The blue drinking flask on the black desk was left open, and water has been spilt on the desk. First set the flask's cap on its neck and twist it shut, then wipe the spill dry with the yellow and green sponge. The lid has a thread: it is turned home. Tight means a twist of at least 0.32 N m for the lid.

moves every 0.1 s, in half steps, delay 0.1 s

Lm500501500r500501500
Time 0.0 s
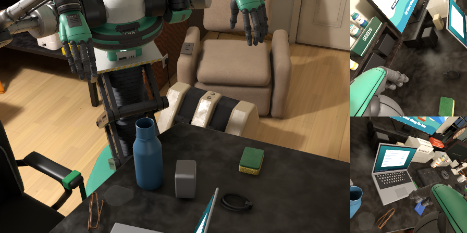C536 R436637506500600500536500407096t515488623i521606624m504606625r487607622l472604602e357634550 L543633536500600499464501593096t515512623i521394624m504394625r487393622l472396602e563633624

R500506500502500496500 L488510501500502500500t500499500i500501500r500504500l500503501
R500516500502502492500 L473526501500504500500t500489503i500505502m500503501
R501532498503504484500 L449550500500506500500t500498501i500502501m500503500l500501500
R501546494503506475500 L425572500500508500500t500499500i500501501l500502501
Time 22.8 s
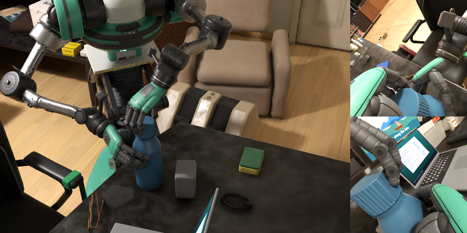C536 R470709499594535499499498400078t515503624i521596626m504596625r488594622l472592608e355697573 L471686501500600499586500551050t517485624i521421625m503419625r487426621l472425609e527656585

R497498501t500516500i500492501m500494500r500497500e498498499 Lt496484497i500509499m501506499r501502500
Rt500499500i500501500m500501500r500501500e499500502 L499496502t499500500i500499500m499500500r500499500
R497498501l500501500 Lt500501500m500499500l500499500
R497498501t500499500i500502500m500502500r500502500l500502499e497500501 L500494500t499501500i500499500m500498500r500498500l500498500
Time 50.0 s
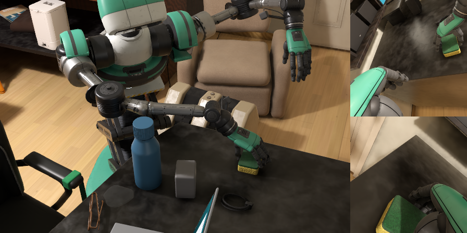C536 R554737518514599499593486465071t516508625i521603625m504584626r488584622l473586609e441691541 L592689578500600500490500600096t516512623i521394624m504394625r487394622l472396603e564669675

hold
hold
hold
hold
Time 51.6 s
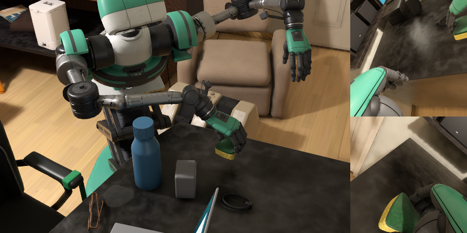C536 R534722521515599498592486463036t517524625i521580625m504569626r487571622l472572609e423684531 L592689578500600500490500600096t516512623i521394624m504394625r487394622l472396603e564669675

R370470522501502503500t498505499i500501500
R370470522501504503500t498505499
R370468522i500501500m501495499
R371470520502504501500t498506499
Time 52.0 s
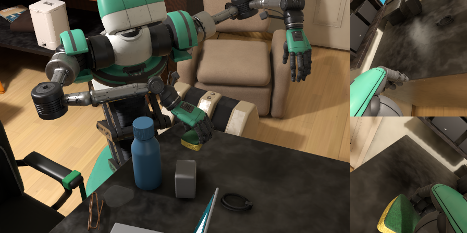C536 R508716525515599497591485461040t517520625i521581625m503569626r487570622l472571609e397681527 L593689578500600500490500600096t516512623i521394624m504394625r487394622l472396603e564669675

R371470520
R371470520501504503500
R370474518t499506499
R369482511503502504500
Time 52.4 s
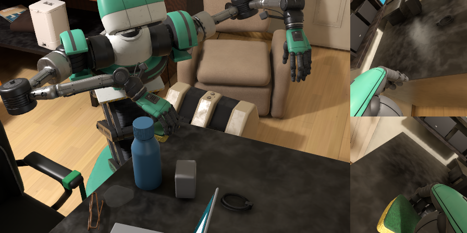C536 R481710529515599497590485458042t517519625i521582625m504569627r487570622l472571609e371680532 L592689578500600500490500600096t516512623i521394624m504394625r487394622l472396603e564669675

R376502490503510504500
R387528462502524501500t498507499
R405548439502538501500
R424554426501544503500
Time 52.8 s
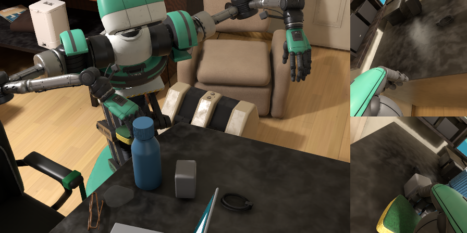C536 R457712525514599496584486448043t517518625i521582625m504569627r487570622l472571609e348682547 L592689578500600500490500600096t516512623i521394624m504394625r487394622l472396603e564669675

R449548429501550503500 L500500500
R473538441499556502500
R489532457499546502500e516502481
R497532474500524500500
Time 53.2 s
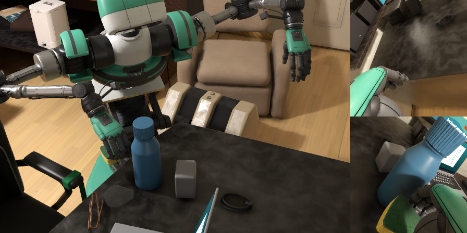C536 R447722511512599492560487421043t517518625i521582625m504569627r487570622l472571609e343685552 L592689578500600500490500600096t516512623i521394624m504394625r487394622l472396603e564669675

R499526488
hold
R500502500497500501500
hold
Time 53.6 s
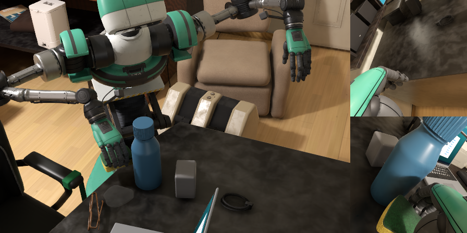C536 R447726509511599491555487418043t517518625i521582625m504569627r487570622l472571609e344685551 L592689578500600500490500600096t516512623i521394624m504394625r487394622l472396603e564669675

hold
hold
hold
hold
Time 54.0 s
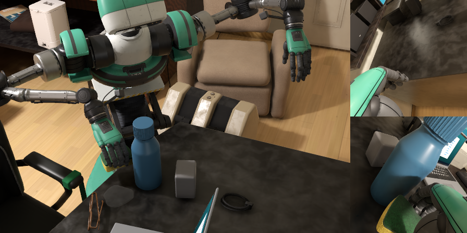C536 R447726509511599491555486418043t517518625i521582625m504569627r487570622l472571609e344685551 L592689578500600500490500600096t516512623i521394624m504394625r487394622l472396603e564669675

hold
hold
hold
hold
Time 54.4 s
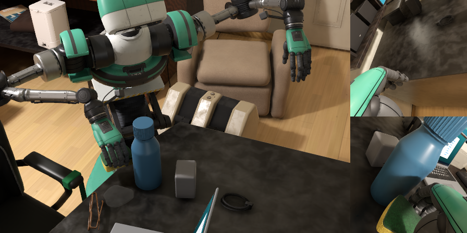C536 R447726509511599491555486418043t517518625i521582625m504569627r487570622l472571609e344685551 L592689578500600500490500600096t516512623i521394624m504394625r487394622l472396603e564669675

hold
hold
hold
hold
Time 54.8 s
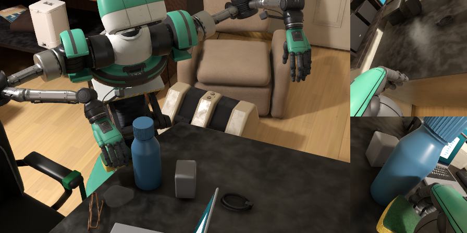C536 R447726509511599491555486418043t517518625i521582625m504569627r487570622l472571609e344685551 L592689578500600500490500600096t516512623i521394624m504394625r487394622l472396603e564669675

hold
hold
hold
hold
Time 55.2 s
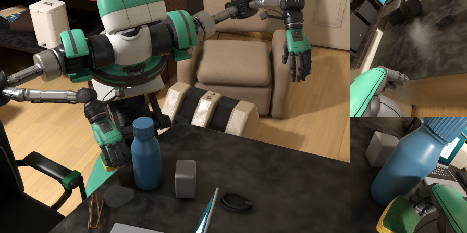C536 R447726509511599491555486418043t517518625i521582625m504569627r487570622l472571609e344685551 L592689578500600500490500600096t516512623i521394624m504394625r487394622l472396603e564669675

hold
hold
hold
hold
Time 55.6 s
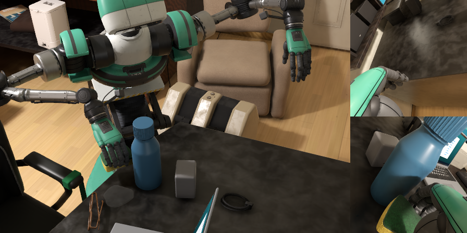C536 R447726509511599491555486418043t517518625i521582625m504569627r487570622l472571609e344685551 L592689578500600500490500600096t516512623i521394624m504394625r487394622l472396603e564669675

hold
hold
hold
hold
